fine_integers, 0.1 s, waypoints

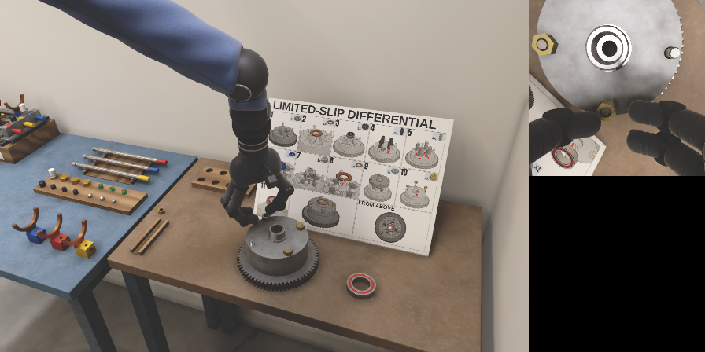R 626 -714 884, 1 -1 -100, -18 98 -1, 24, tips 0 -26 160, 15 19 160, -15 20 160. Base. Camera -131 -587 1524, 81 -15 -57, -22 -97 -6
62550,-71413,88387,-2762,31179,-166,2352,0,-2630,16035,1517,1904,15966,-1517,2039,15990,0,0,0

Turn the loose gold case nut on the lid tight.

61352,-72164,88387,-2853,31253,-86,1906,0,-2114,15846,1517,1973,15991,-1517,1999,16002,-11,4,-4
